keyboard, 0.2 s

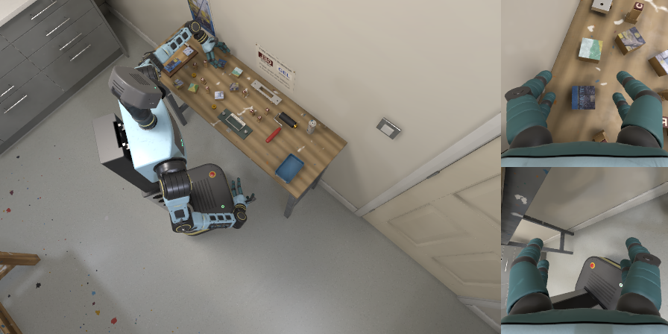R -123 1632 425, 6 54 84, 55 69 -48, 112, tips 19 -66 131, 19 66 131, -19 66 131, -19 -66 131. L -234 1429 1123, 57 77 -27, -42 0 -91, 90, tips 19 53 131, 19 -54 132, -19 -55 132, -19 54 132. Base. Camera 2324, -5 95 32, 100 5 0

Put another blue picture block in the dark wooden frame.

L> f18 w1 x17 thumb 0 -9 0 index 0 8 0 middle 0 8 0 ring 0 -8 0
